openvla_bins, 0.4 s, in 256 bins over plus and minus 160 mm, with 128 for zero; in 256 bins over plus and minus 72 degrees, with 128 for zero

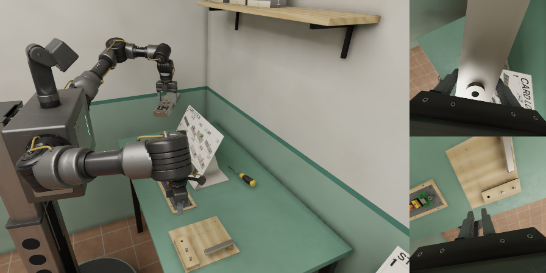R -94 271 1031, -1 88 48, 27 47 -84, 18. L -212 -197 1593, 0 88 48, 99 8 -14, 80. Base. Camera 874, 1 -88 -48

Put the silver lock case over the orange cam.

128 128 128 128 128 128 41 140 166 58 128 93 110 162 128 128 128
